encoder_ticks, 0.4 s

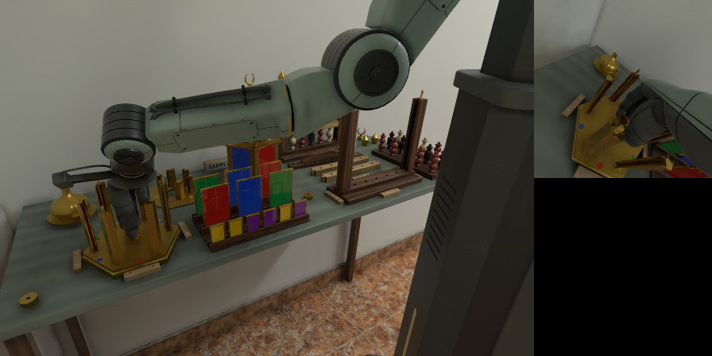R joints -103 27 55 -38 -69 77, 50 631 55, 2 3 -100, 81 58 3, 17, tips 20 38 148, 30 75 149, 7 74 149, -14 52 67. Torso joints 753. Base. Camera -457 284 423, 89 12 -43, 13 -99 -1
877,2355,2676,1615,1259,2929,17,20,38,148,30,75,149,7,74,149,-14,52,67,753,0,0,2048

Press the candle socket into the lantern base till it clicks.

878,2365,2637,1609,1282,2946,2,26,76,132,28,53,140,7,57,141,-14,52,67,753,0,0,2048
